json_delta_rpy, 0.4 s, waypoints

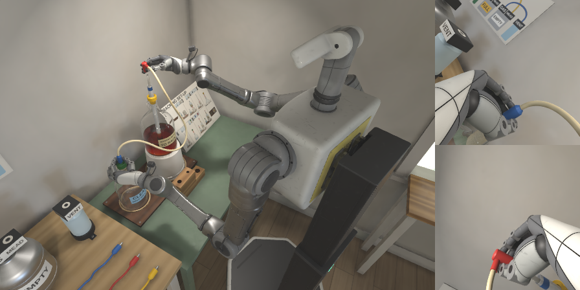R 738 157 613, 5 100 0, 100 -5 -2, 16, tips 16 33 134, 25 65 136, 7 66 135, -11 77 132. L 654 402 306, 97 -24 -5, -24 -97 0, 15, tips 16 -33 133, 25 -64 135, 7 -65 136, -11 -96 133. Base. Camera -186 598 1107, 54 -49 -69, -67 -74 0

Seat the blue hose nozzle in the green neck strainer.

{"right": {"position": {"x": -0.8, "y": -0.6, "z": 0.5}, "rotation": {"roll": 0.1, "pitch": 0.0, "yaw": 0.0}, "grip": 0.01, "thumb": {"thumb_x": 4.0, "thumb_y": 21.7, "thumb_z": -7.1}, "index": {"index_x": -1.9, "index_y": -13.1, "index_z": -4.4}, "middle": {"middle_x": -0.8, "middle_y": -7.4, "middle_z": -3.1}}, "left": {"position": {"x": -0.3, "y": -0.6, "z": 7.7}, "rotation": {"roll": 0.1, "pitch": 0.0, "yaw": -0.1}, "grip": 0.00, "thumb": {"thumb_x": 1.9, "thumb_y": -12.6, "thumb_z": -3.5}, "index": {"index_x": -1.4, "index_y": 7.6, "index_z": -2.0}, "middle": {"middle_x": -0.4, "middle_y": 5.4, "middle_z": -2.1}, "ring": {"ring_x": 0.0, "ring_y": -0.2, "ring_z": 0.0}}}
